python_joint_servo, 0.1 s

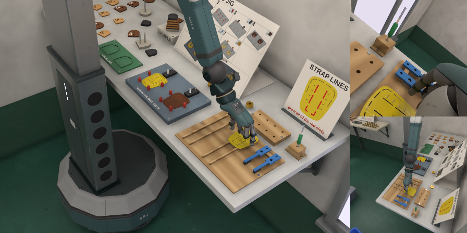R joints 81 97 56 -11 10, 180 -639 859, 11 -2 -99, 1 -100 2, 53, tips 15 0 125, 15 93 126, 6 43 74. Torso joints 954. Base. Camera -584 -1285 1823, 44 59 -67, 81 -59 2
arm.servo_j([1.418, 1.690, 0.977, -0.199, 0.182])
arm.gripper.move(0.053)
arm.move_thumb(0.015, 0.000, 0.125)
arm.move_index(0.015, 0.093, 0.126)
arm.move_middle(0.006, 0.043, 0.074)
torso.move(0.954)
base.move(0.000, 0.000, 0.000)

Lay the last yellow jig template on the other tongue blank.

arm.servo_j([1.418, 1.730, 0.929, -0.197, 0.191])
arm.gripper.move(0.051)
arm.move_thumb(0.015, 0.004, 0.125)
arm.move_index(0.015, 0.090, 0.126)
arm.move_middle(0.006, 0.044, 0.074)
